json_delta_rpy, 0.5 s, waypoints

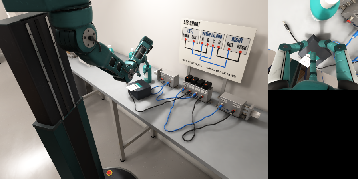R 113 536 992, 0 10 -100, 89 -46 -4, 36, tips 0 -27 152, 23 13 152, -22 13 152. Base. Camera 458 -495 1575, -30 78 -55, 95 32 -7

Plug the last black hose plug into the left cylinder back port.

{"arm": {"position": {"x": -119.8, "y": 19.5, "z": -68.1}, "rotation": {"roll": 0.7, "pitch": 3.8, "yaw": -7.4}, "grip": 0.25, "thumb": {"thumb_x": 0.0, "thumb_y": -0.1, "thumb_z": 0.0}, "index": {"index_x": 0.1, "index_y": -0.4, "index_z": 0.1}, "middle": {"middle_x": 0.3, "middle_y": -0.3, "middle_z": -0.3}}, "base": {"forward": 0.1, "left": 0.0, "turn_left": 0.0}}
